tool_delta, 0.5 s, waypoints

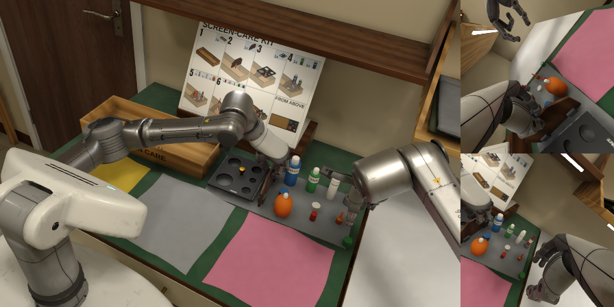R 331 618 547, 0 100 0, 54 0 84, 45, tips 14 20 134, 26 81 135, 6 81 135, -11 43 71. L 179 717 766, 13 95 28, -91 0 42, 0, tips 17 -42 134, 24 -58 135, 3 -58 135, -10 -44 65. Base. Camera 800, 6 65 76, 100 -9 0

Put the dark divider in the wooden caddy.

R500500500500500500501t500500500i500500500m500500500r500500500 L493500479500500500500t503466483i498517492m502517491r499498495 B500500500
